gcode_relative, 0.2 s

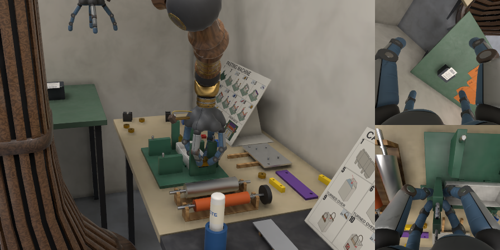R 454 -294 70, -2 -3 -100, 69 73 -3, 31, tips 0 -26 178, 26 2 178, 1 25 178, -26 -1 178. L 204 660 383, 0 0 -100, 0 -100 0, 195, tips 0 110 179, 110 0 179, 0 -110 179, -110 0 179. Base. Camera 51 -1338 605, 30 89 -35, 95 -31 2

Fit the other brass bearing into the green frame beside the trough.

T1 G91 G1 X0.3 Y-0.8 Z-6.3 A0.0 B0.0 C0.0 S16.1
T1 M100 (thumb) -1.0 -7.0 3.5
T1 M100 (index) 8.9 6.9 5.0
T1 M100 (middle) 6.6 7.1 4.0
T1 M100 (ring) -8.0 -6.0 4.1
